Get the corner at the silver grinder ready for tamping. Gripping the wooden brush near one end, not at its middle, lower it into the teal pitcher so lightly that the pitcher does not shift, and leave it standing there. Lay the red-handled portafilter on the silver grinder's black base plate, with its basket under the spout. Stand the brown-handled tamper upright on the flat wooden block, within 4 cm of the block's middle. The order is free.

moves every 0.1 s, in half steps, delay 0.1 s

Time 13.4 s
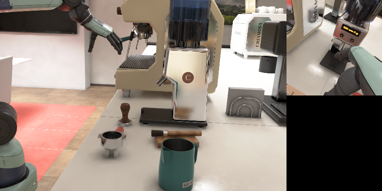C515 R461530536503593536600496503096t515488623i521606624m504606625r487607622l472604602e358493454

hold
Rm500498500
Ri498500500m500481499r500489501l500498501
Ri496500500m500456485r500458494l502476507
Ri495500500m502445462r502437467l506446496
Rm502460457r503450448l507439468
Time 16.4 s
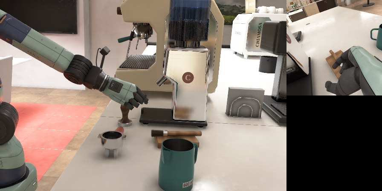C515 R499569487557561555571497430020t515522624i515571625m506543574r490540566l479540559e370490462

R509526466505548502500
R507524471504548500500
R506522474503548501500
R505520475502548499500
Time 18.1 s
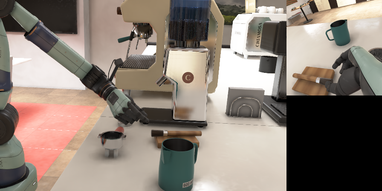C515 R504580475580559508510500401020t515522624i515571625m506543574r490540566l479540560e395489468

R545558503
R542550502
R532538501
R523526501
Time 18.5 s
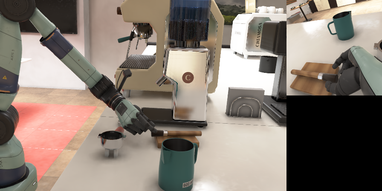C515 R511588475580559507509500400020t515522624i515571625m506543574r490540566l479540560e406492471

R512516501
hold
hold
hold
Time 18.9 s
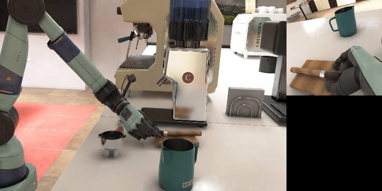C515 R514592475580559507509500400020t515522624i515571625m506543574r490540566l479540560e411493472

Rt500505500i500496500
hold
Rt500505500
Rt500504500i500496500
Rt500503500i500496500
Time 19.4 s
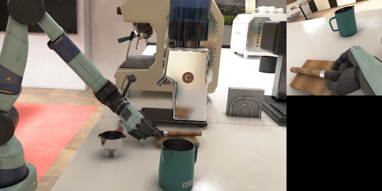C515 R514592475580559507509500400013t515527624i515568625m506543574r490540566l479540560e411493472

Rt500503500i500496500
Rt500503500i500496500
Rt500503500i500496500
Rt500499500i500498500
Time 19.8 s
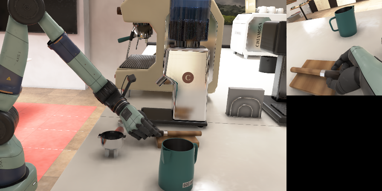C515 R514592475580559507509500400008t515530624i515563626m506543574r490540566l479540560e411493472

Rt501510497i502489497m500500499r500500499l500500499
Rt502523492i504479492m500500497r500500497l500500497
Rt503532486i505471486
R500496500t503530487m500500497r500500497l500500497
R500478500496500500500t504530487i504470486m500500497r500500497
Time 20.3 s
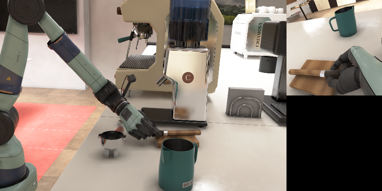C515 R514592475580559507509500400004t515533624i517561625m506543571r490540563l479540556e411493472

R501458497488500499500m500500497r500500497l501501498
R502442490477500499500m500500497r500500497l501501498
R501436481466502500500
R499438473456502503500t505530487m500500497r500501497l500500498
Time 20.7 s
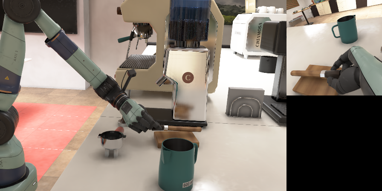C515 R514583474581559501509488401004t515533624i516561625m506544568r491540559l479541554e407492472

R499444469454502507500
R501448468453500509500m500500497l500500498
R501450468454500511500
R501450468455500513500m500501498r499501499l500501499
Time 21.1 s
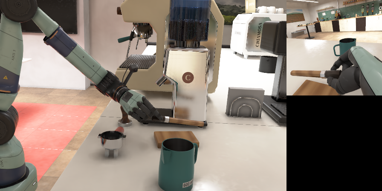C515 R514575468578561485510465407004t515533624i516561625m506544565r491541557l479541552e405492472

R501452468456502515500
R503452467455502517500
R503452467457500521500t506530487m500501499r500501499
R502450465458500523500
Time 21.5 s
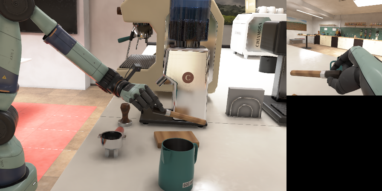C515 R514565461571562466515440422005t515533624i516561625m506545563r490542556l478541551e403491471

R502450465461500525500
R502450465462500527500
R504450464464500530500
R504450464465500532500
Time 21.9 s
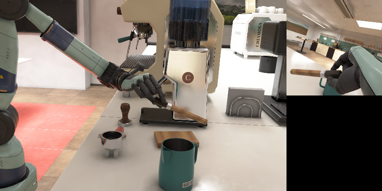C515 R514558455562563453525428436005t516533624i516561625m506545563r490542556l478541551e401490470

R504452464466500534500
R503454462469498535500
R503452462470498537500
R503454460473498539500
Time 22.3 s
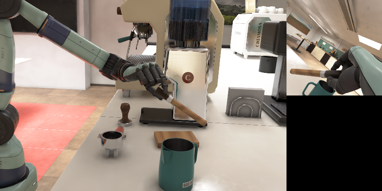C515 R514548447548564439543423453005t516533624i516561625m506545563r490542556l478541551e395489468

R504454461476498540500
R503456460480498543500
R503458460482498543500
R503460455483498545500
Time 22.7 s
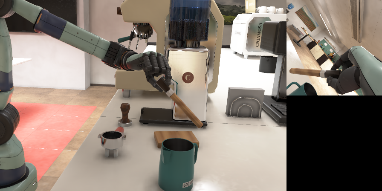C515 R514541440532565431562431464005t516533624i516561625m506545563r490542556l478541551e391489467

R503462455486498546500
R505464454489496547500
R504468452490496546500
R504478448494496544500
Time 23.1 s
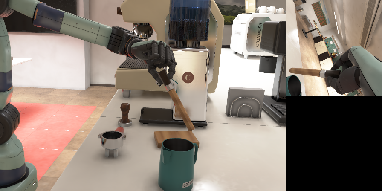C515 R514534432515566426580448470005t516533624i516561625m506545563r490542556l478541551e390489466

R504486448498496542500
R504494457500498534500
R501496468500498525500
R500498484
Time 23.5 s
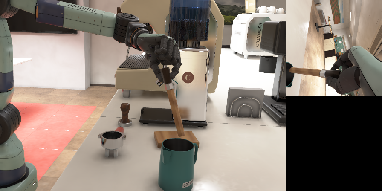C515 R515533424501567426590467471005t516533624i516561625m506545563r490542556l478541551e393489466

R500498491
R502500499501500502500
hold
R500500500
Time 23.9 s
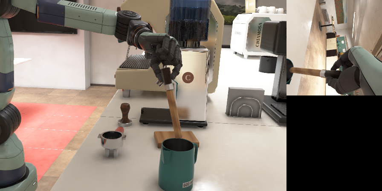C515 R514533423500567426591469472005t516533624i516561625m506545563r490542556l478541551e393489466

hold
R500504500
R500522500497500499500
R501544497496500497500
R505570493
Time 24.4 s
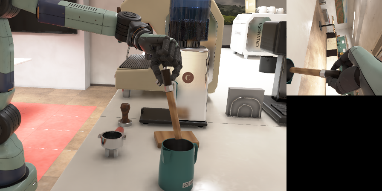C515 R514534423500566425591469472005t516533624i516561625m506545563r490542556l478541551e394489466

R508584489
R511594487
R510594488
R510586490
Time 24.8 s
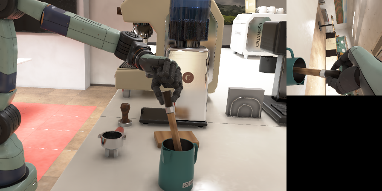C515 R516551421500566425590468472005t516533624i516561625m506545563r490542556l478541551e400490466

R507572492
R506554494
R504538495
R504520498
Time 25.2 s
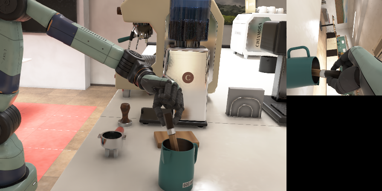C515 R517562419500566425590468472005t516533624i516561625m506545563r490542556l478541551e405491467

hold
R500502500
hold
hold
R500500500t502516495i502484494
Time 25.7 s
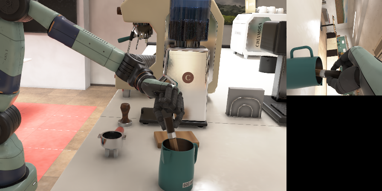C515 R518563419500566425590468472005t516533624i516561625m506545563r490542556l478541551e406491467

R500502500t500501500i500499500
Rt500498500i500502500
Rt500496500i500504500
Rt500490500i500510500m500500502r500499502l500499502
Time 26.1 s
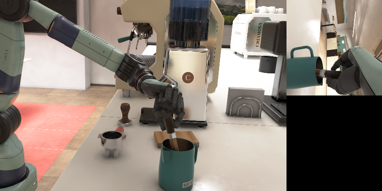C515 R518563419500566425590468472009t516530624i516563626m506545563r490542556l478541551e406491467

Rt499481500i500519500m500498506r500497503l500499504
Rt499486500i500514500m500499506r500498506l500499503
Rm500500506r500499504l501499505
Ri499501500m500500506r500500503
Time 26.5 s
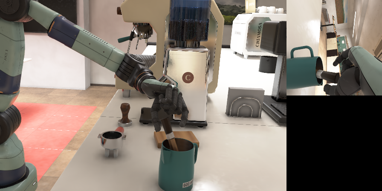C515 R518563419500566425590468472034t515514624i516580625m506544569r490540561l478540555e406491467

R500498500r500500502l501499504
R499486512499500498500r500500502l500500502
R498470526500500496500m500500501r500500502
R494452553500500487500r500500502l500500501
